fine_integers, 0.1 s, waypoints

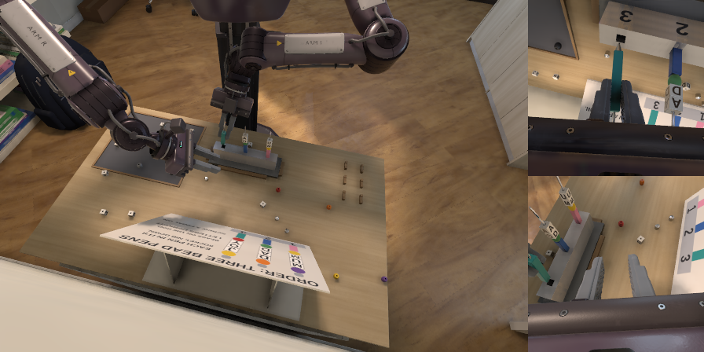R 465 -105 229, 0 77 -64, 100 0 0, 28. L 340 -76 196, 48 -33 -81, 32 93 -18, 11. Base. Camera 835 -51 786, -49 11 -86, 12 99 5
46475,-10509,22871,-17015,-17016,-8005,2844,33979,-7650,19565,3582,25369,-3613,1092,0,0,0

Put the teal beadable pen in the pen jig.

46482,-10515,22871,-17023,-17020,-8000,2844,33599,-7649,18565,3558,25379,-3626,44,10,-39,1
